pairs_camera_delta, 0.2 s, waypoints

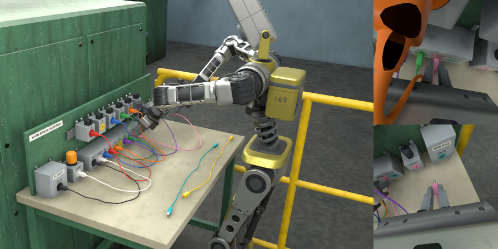R -58 -66 1960, -54 60 59, 52 -30 80, 13. L -231 42 1860, -58 64 51, 38 -34 86, 13. Base. Camera 809, 6 -92 -38

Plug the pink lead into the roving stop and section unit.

R: position x=-1 y=+0 z=+1 rotation rx=-0.1 ry=+0.0 rz=-0.1 grip=-13 | L: position x=-13 y=-2 z=+4 rotation rx=+0.2 ry=+0.0 rz=+0.4 grip=-13 | base forward=+0 left=+0 turn_left=+0.0
